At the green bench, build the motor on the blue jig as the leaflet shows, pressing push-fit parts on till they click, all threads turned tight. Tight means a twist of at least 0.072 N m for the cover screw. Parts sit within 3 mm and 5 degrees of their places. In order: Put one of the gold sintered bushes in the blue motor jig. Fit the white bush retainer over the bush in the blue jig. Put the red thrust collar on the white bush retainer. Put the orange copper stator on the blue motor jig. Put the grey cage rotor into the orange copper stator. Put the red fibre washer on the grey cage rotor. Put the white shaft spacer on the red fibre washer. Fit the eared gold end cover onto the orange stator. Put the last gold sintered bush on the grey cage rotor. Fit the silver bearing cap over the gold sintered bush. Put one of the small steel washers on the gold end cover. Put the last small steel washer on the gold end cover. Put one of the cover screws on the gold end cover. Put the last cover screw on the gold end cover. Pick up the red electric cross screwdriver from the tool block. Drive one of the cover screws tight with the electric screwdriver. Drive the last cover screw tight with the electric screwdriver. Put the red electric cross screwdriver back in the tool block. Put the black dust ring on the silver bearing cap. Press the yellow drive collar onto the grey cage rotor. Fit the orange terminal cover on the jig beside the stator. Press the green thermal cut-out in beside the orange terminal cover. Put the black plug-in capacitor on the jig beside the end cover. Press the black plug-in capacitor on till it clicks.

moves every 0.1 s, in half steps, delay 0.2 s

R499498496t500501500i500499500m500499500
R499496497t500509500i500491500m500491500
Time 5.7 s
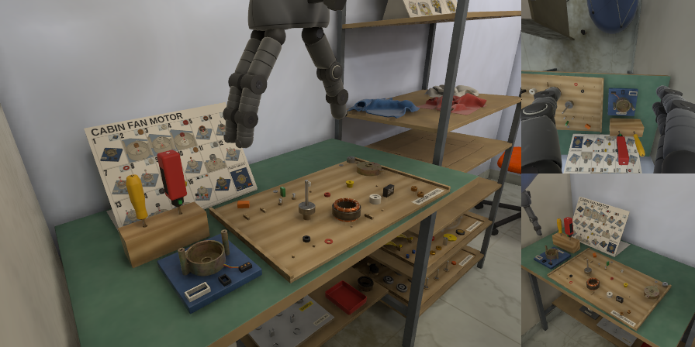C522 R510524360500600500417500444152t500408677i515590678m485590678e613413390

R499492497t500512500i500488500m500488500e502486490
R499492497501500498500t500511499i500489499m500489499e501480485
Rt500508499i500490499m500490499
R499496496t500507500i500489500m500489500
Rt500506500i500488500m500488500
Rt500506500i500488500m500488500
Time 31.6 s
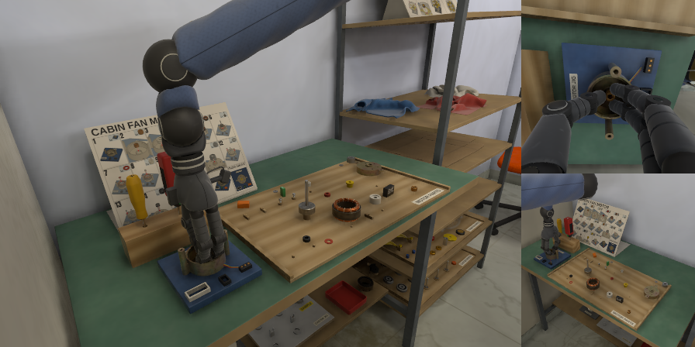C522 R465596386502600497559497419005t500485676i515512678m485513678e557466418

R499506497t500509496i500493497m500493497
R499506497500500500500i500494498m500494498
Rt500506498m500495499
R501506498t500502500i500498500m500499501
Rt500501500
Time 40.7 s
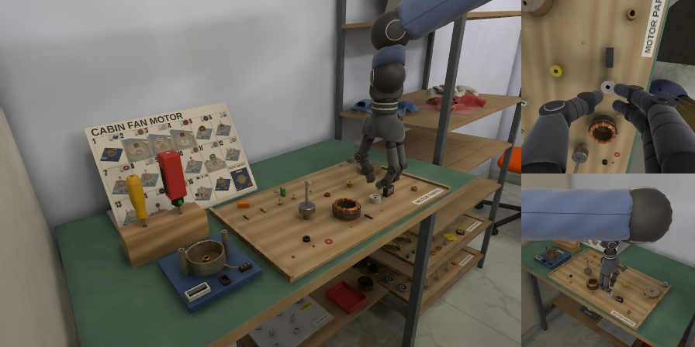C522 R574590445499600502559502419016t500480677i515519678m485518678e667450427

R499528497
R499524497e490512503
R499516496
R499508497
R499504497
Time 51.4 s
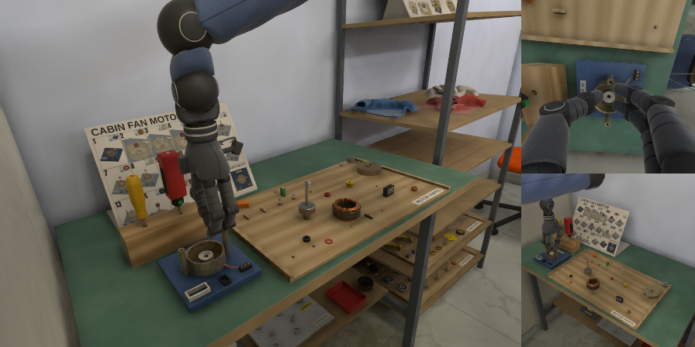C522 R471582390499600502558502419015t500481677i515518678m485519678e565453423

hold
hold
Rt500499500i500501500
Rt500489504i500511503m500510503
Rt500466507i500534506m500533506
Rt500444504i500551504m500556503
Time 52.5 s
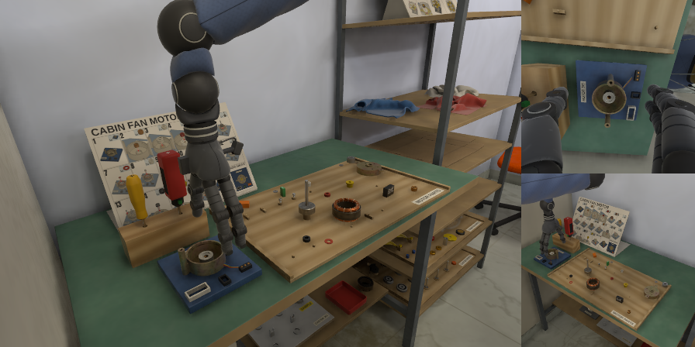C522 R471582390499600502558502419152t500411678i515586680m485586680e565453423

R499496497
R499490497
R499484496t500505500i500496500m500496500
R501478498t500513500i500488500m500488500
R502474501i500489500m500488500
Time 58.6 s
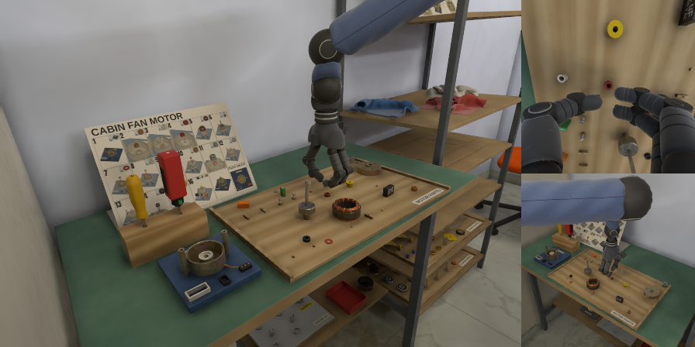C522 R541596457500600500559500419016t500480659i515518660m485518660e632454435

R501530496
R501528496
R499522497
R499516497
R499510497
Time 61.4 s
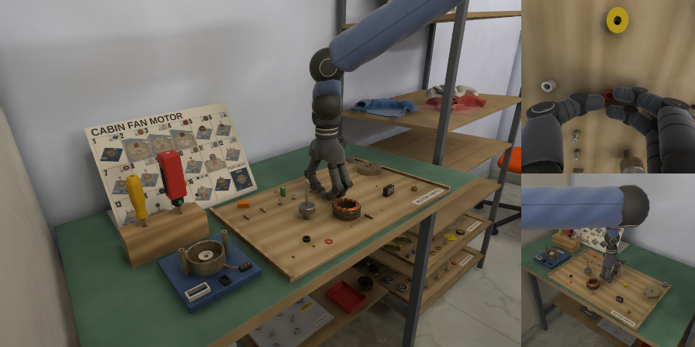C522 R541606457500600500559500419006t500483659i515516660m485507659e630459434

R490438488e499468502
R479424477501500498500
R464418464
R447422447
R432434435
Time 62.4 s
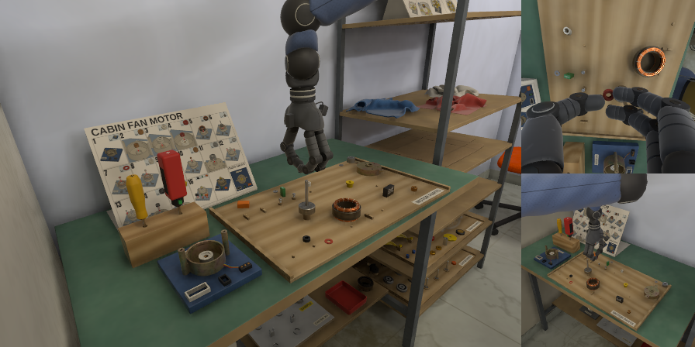C522 R519576436500600501559501419006t500483659i515516660m485507659e615444435

R415488418e414508490
R418494417e411508487
R415492418
R415494418
R418500417
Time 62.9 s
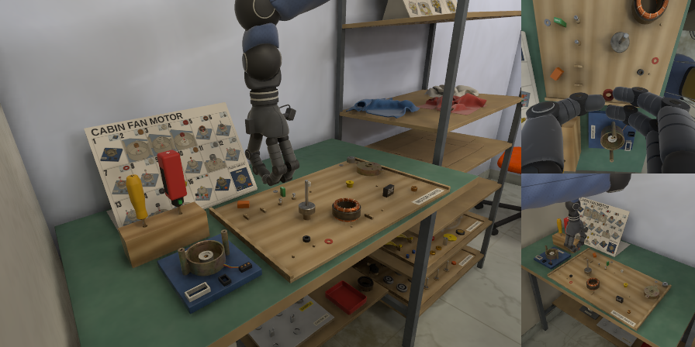C522 R497573415500600501559500419006t500483659i515516660m485507659e591445432

R418502417
R417508419e407516468
R422520422
R430530430
R449542447
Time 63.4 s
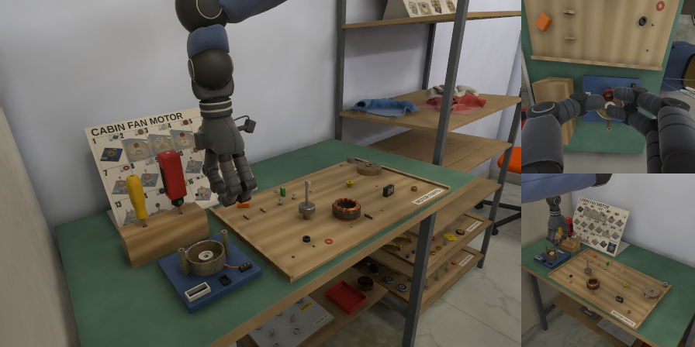C522 R474575394500600500559500419006t500483659i515516660m485507659e566449424

R467548467
R485544482
R495534492
R499518496
hold
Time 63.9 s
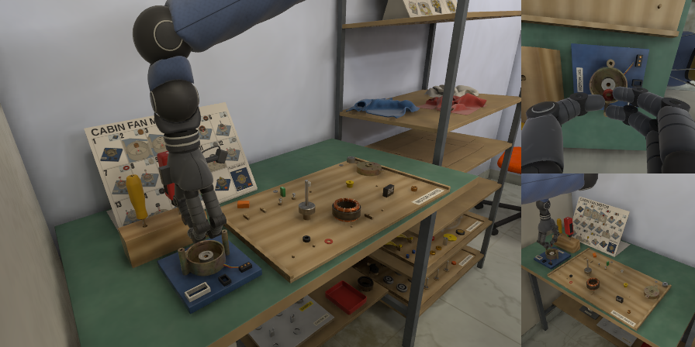C522 R464587384501600500559500419006t500483659i515516660m485507659e556458419

R499498497
hold
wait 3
R501498498
hold
hold
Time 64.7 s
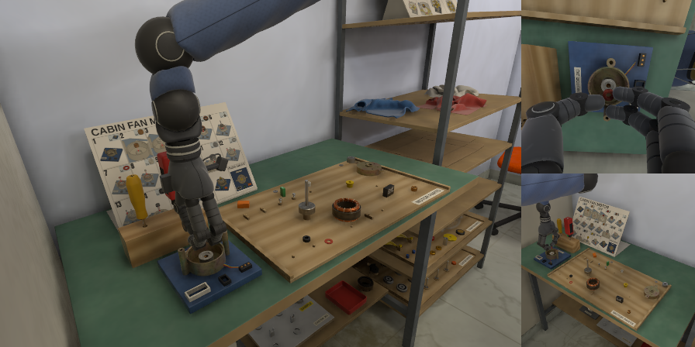C522 R464588384500600500559500419006t500483659i515516660m485507659e556459419

hold
R499506497
R499516497
R501524498
R501528498
R499526497e493514495
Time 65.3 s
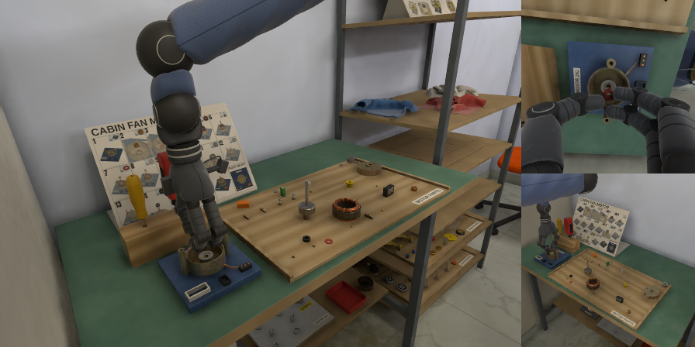C522 R464591384500600500559500419006t500483659i515516660m485507659e556461418

R499522496
R501514496
R501510496
hold
R499502497
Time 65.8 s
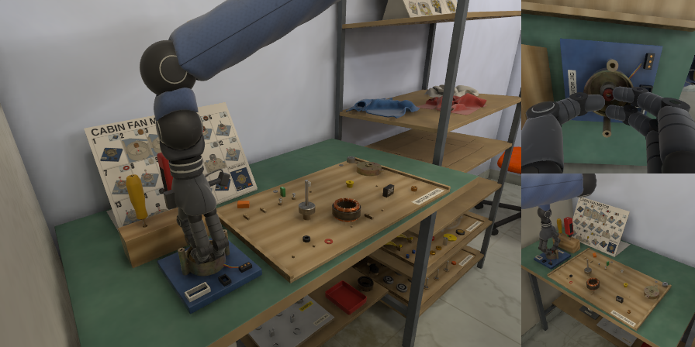C522 R464597384500600500559500419006t500483659i515516660m485507659e555464418

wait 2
R499500497t500501500i500497499
R499498497t500500501i500499500
Rt500498500i500502500m500502500
Rt500497500i500503500m500503500
hold
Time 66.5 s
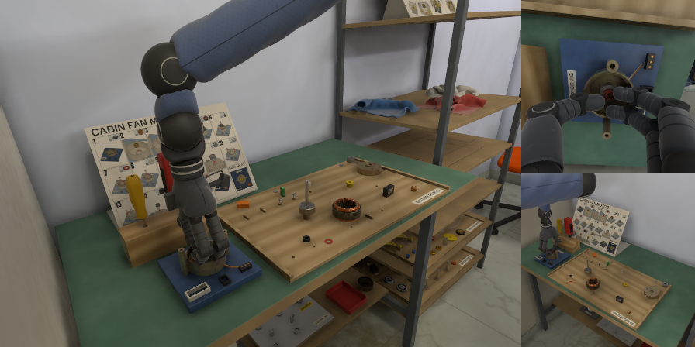C522 R464597384500600500559500419006t500484659i515516661m485508659e555464418

hold
hold
hold
R501482496t500498501
R504462499t500494501i500505500m500504500
R515446505t500487501i500512500m500517501
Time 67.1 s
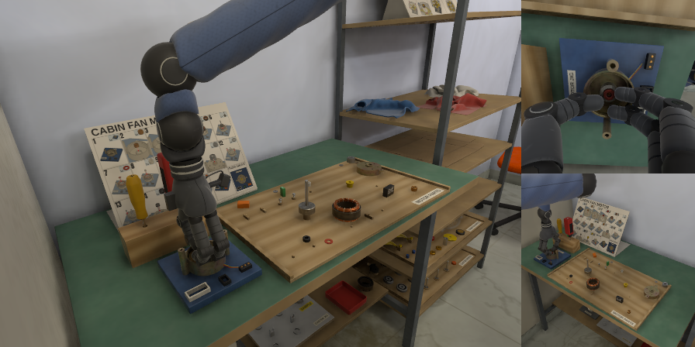C522 R464596384500600500559500419011t500481658i515519661m485510659e555463418

R532440516t500483503i500519506m500525504
R559442530t500483510i500519515m500529516
R580450542t500474517i500525516m500527517
R595460550t500481513i500516510m500516511e594466539
R600472552t500488507i500509504m500510505e600470536
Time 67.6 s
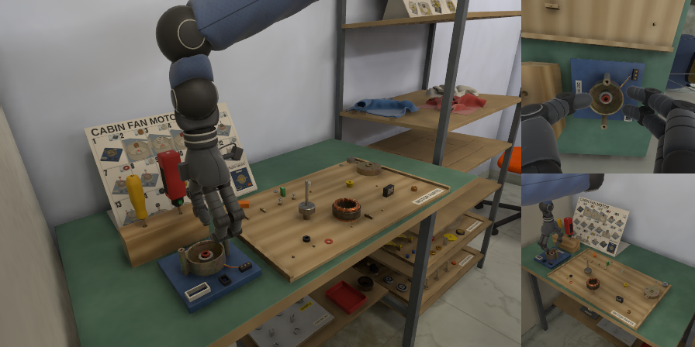C522 R476582390500600501559501419064t500457670i515544674m485543673e569454425

R602480554
R604488553m500503501
R604488553
R602490552e610486519
R603490555e610488513
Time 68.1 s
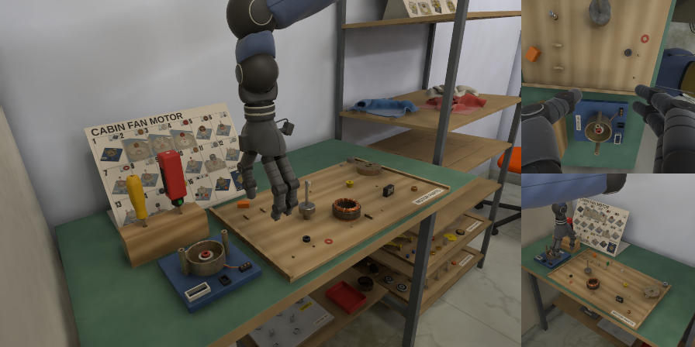C522 R503578405499600500559501419086t500445677i515553678m485553678e598448433

R603492555e610488508
R604500553e607494503
R602502554
R599516549
R590522546
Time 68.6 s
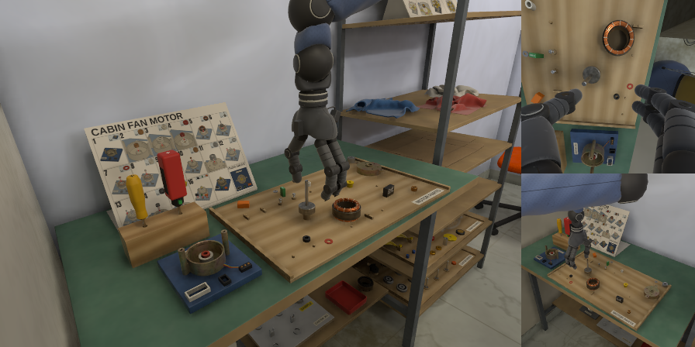C522 R532577421500600500559500419086t500445677i515553678m485553678e628445435

R568536536
R547544524e540524495
R526542512e515518499
R511534504
R501516498
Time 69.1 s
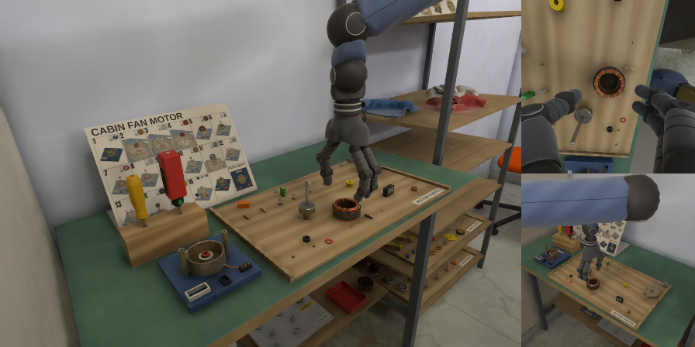C522 R549587429500600500559500419086t500445677i515553678m485553678e643450433

R501506496
hold
hold
hold
hold
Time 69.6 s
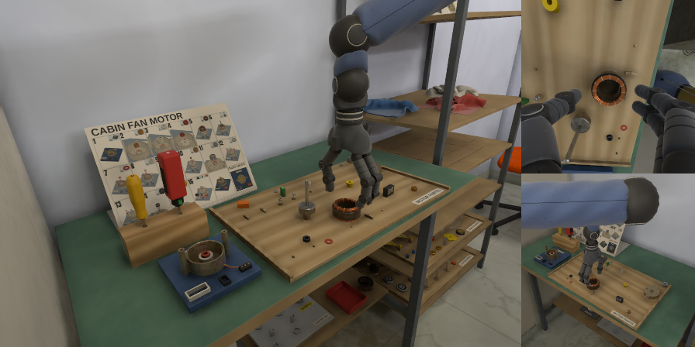C522 R549590430500600500559500419086t500445677i515553678m485553678e643451433

R498496495
hold
hold
hold
R499508496
R499518496
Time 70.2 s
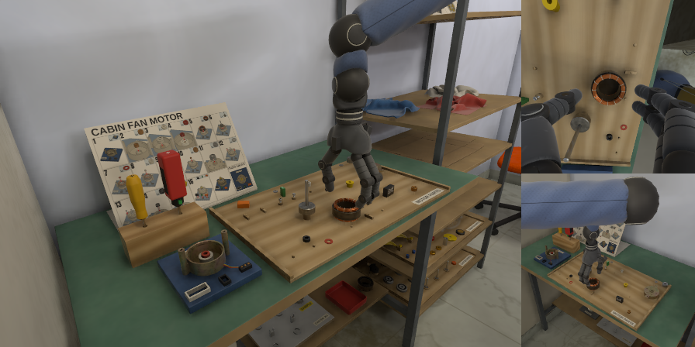C522 R549590430500600500559500419086t500445677i515553678m485553678e643451433

R500526494
R499530496
R499528497
R499524497
R499518496
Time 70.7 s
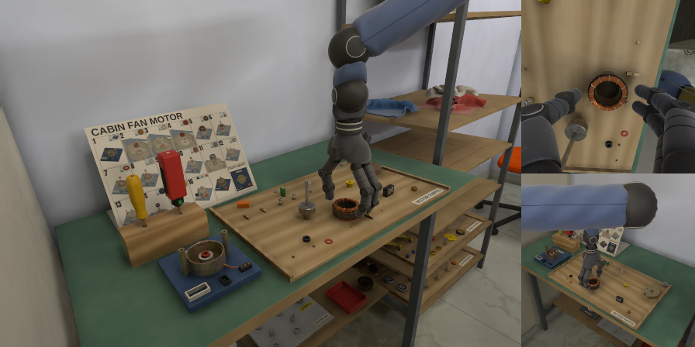C522 R549597429500600500559500419086t500445677i515553678m485553678e641456434

R499512496
hold
hold
hold
R503498499499500502500t500502500i500499500m500498500
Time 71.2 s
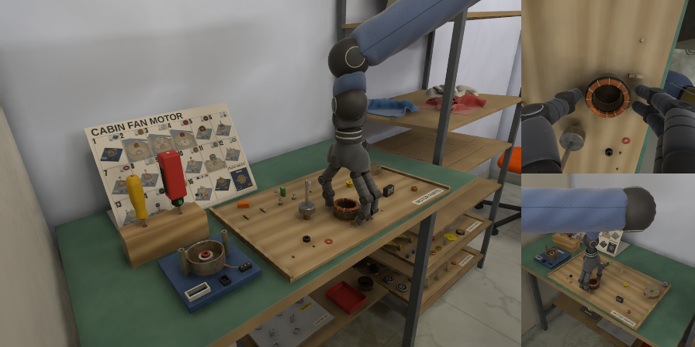C522 R549601429500600500559500419086t500445677i515553678m485553678e641458433

R504498501t500506500i500495500m500495500
Rt500505500
Rt500505500i500495500m500495500
R499496497t500505497i500495498m500495498
Rt500505496i500495496m500495496
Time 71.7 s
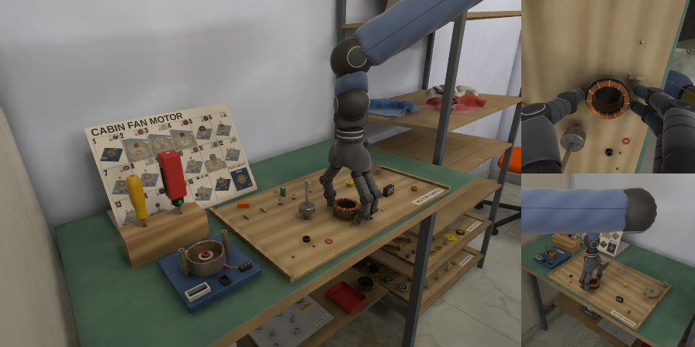C522 R549601429499600500559500419076t500450677i515549678m485549678e642458433

Rt500505493i500494493m500494492
Rt500500501i500495493m500496493
Rt500502500i500500501m500500499
Rt500508500i500497503m500497503
Rt500514497i500493502m500494503
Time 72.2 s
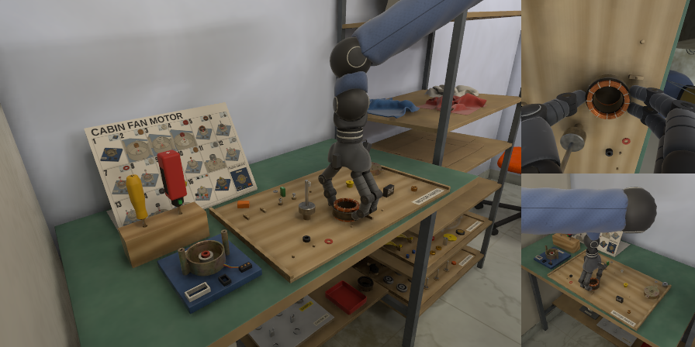C522 R549601429499600500559500419067t500453674i515543672m485543671e642458433

Rt500516496i500489499m500490500
Rm500490499
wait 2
R499484496
R499466496
R495444496e506468500
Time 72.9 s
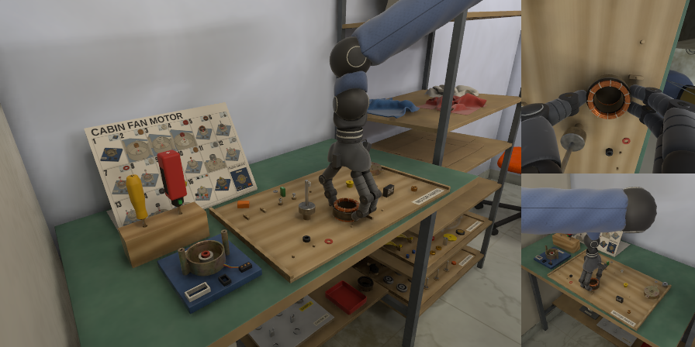C522 R549601429500600500559500419064t500456673i515543675m485542674e642458433

R491426495
R481410489
R468402482
R448404473e463454503
R431414462e438456505
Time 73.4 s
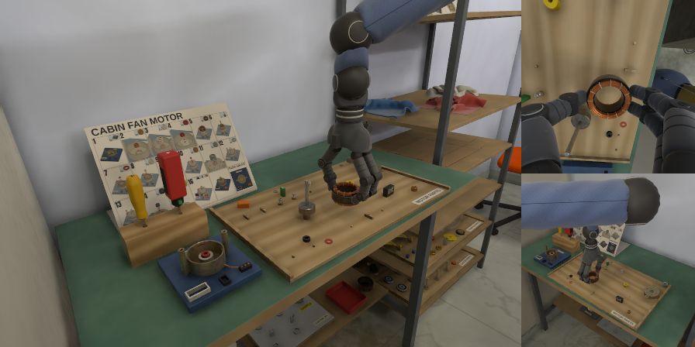C522 R547584428499600500559501419064t500456673i515543675m485543674e643447433

R413434453e415470505
R401454445e401484504
R397476443e395498502
R398488441e394504498
R398500441e388512493
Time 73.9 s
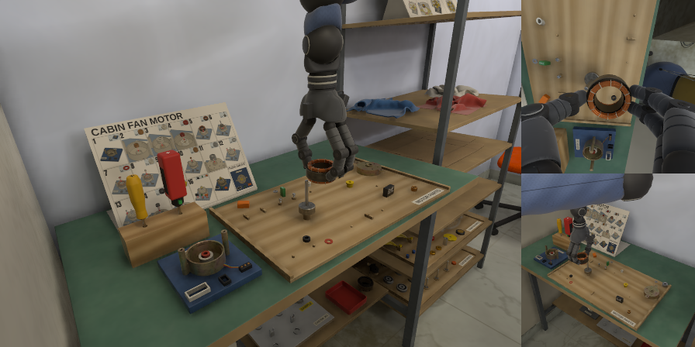C522 R525567417500600500559500419064t500456673i515543675m485543674e621440435

R397506443e389516489
R396508441e390514485
R397512439500500500500
R396508441
R397510443
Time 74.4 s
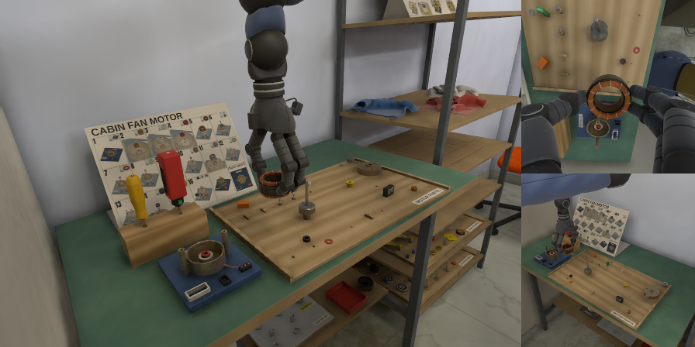C522 R498569402500600500559500419064t500456673i515543675m485543674e589443431

R401512445
R410514448e410518467
R427520456
R444528467
R469532480
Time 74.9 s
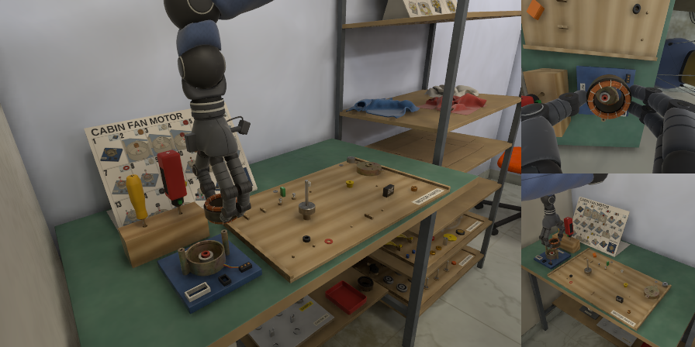C522 R471574388500600499559499419064t500456673i515543675m485543674e563448423

R489528490
R499514497
hold
hold
hold
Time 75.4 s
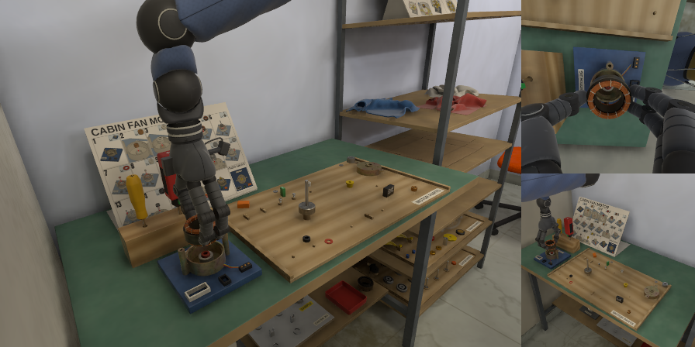C522 R465581385500600500559500419064t500456673i515543675m485543674e559453420

R499506497
R498516499
R498524499497500501500
R498524499
R499524497497500501500
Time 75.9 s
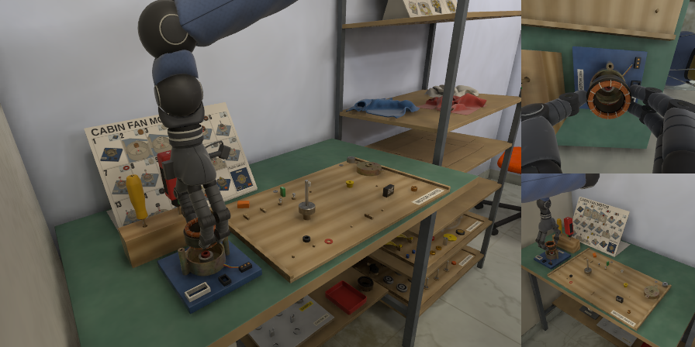C522 R465584385500600499559500419064t500456673i515543675m485543674e559456420

R499518496
R499512496
R499508497
hold
hold
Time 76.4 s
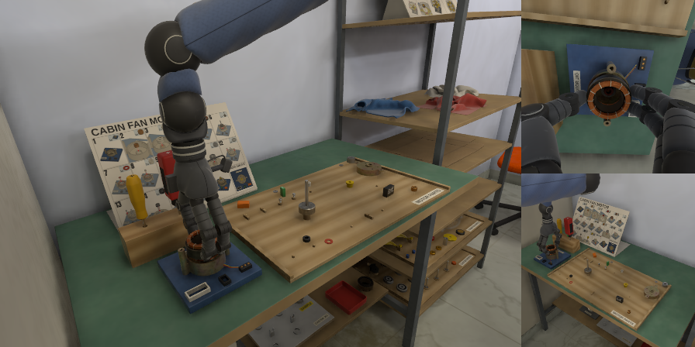C522 R465590385499600498559499419064t500456673i515543675m485543674e559460420

hold
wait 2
R501496496
hold
hold
R501494498
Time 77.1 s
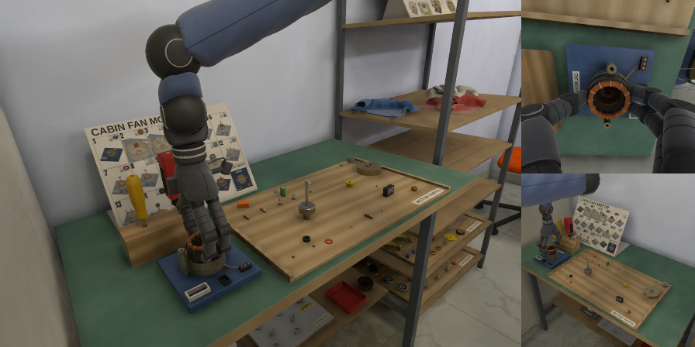C522 R465591385499600498559499419064t500456673i515543675m485543674e559461420

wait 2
R499496497
R499498497501500498500
R499500497
hold
R501498496
R501498496
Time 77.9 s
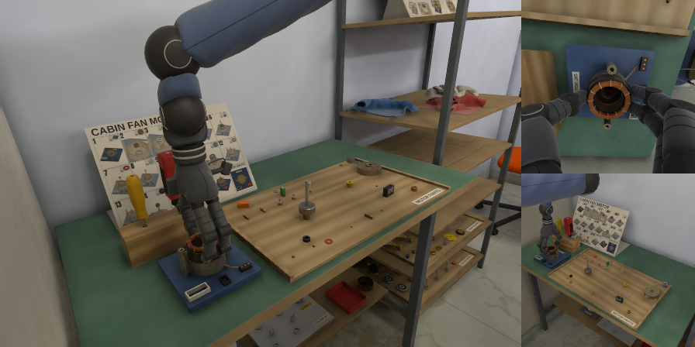C522 R465592385500600498559498419064t500456673i515543675m485543674e558461420

hold
hold
hold
R499498497
hold
R501498496t500513497i500489497m500489498
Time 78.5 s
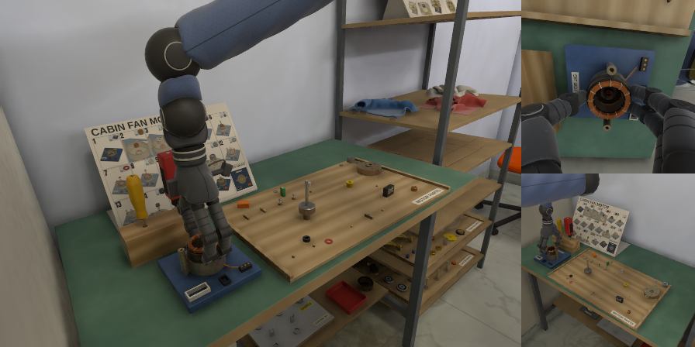C522 R465592385500600498559498419064t500456673i515543675m485543674e558461420

R501498496
R499500497
R499500497
hold
hold
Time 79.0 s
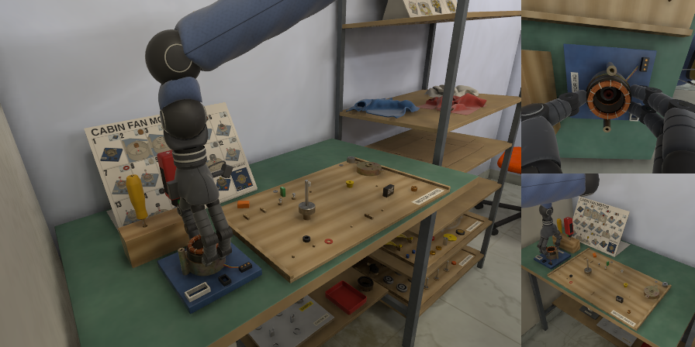C522 R465593385500600498559498419064t500456673i515543674m485542674e558462419

R501500496t500507499i500495499m500495499
Rt500501500i500500501m500500501
Rt500499503i500502503m500502503
R499500497t500498504i500503504m500503504
Rt500497503i500504503m500503503
Rt500497501m500503501
Rt500498501m500502501
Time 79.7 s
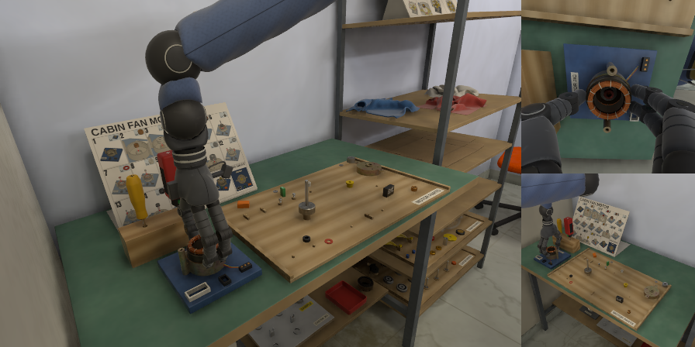C522 R465593385500600498559498419072t500452676i515547678m485546678e558462419

Rm500501500
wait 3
Ri500501500m500501500
Rt500499500
Rm500502500
Ri500501500
R501490498
R501474498e499480502
R501456498
R501440498
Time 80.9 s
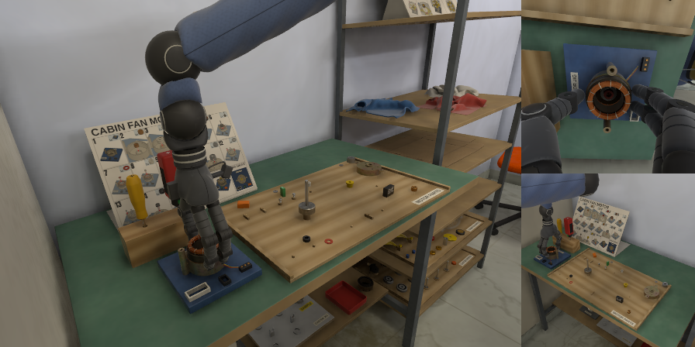C522 R465592385500600498559498419077t500450677i515549678m485549678e558460420

R511428506t500507493i500492491m500492492
R525420518t500512487i500488485m500488486
R545426534t500512484i500487483m500486483
R566442547499500497500t500511488i500489490m500489489
R579466559t500507493i500489495m500489495e579470529
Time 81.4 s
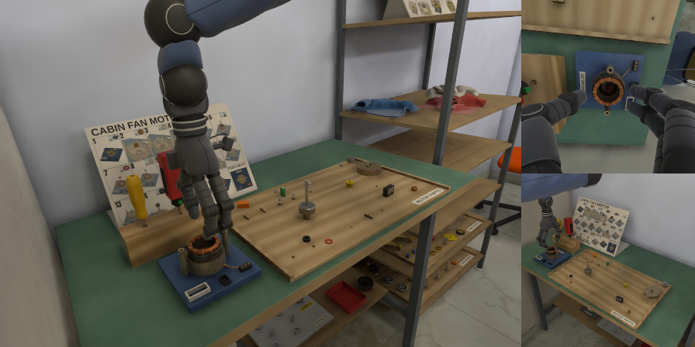C522 R468577387499600498559499419062t500457671i515540670m485541671e563451422

R584484563i500490499m500490499
R587498564t500503500i500495500m500495500
R587508564499500497500t500503500i500495500m500495500
R585510563t500506501
R585510563t500506500i500497500m500497500e586498516
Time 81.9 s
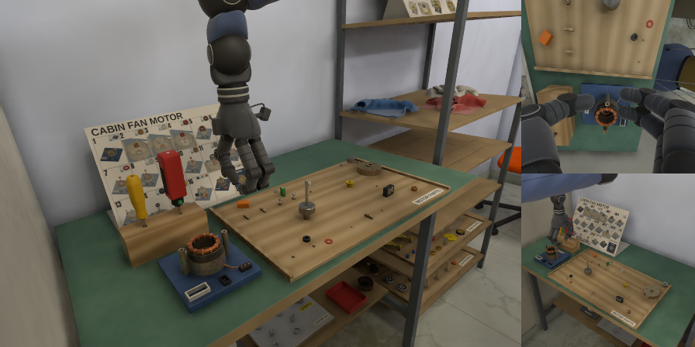C522 R491569405500600498559498419034t500469658i515525660m485525660e591444432

R582510560501500498500
R579510557t500499500
R569510549501500498500t500501499i500498499m500498499
R557510542t500502500i500499500m500499500
R542514530t500503499i500498499m500498499
